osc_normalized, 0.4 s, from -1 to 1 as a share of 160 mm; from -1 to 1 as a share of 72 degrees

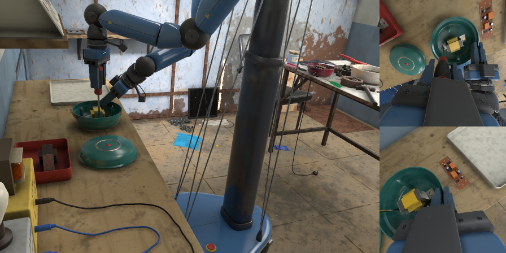R 481 -159 859, 65 -29 -70, -42 -91 -2, 10. L 516 -36 978, 0 0 -100, -56 -83 0, 40. Base. Camera 665 1119 1350, -37 -83 -41, -93 37 8

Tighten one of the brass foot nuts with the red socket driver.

[0.000, 0.000, 0.000, 0.000, 0.000, 0.000, 1.00, -0.001, 0.000, -0.003, 0.001, 0.000, 0.715, 0.14, 0.000, 0.000, 0.000]
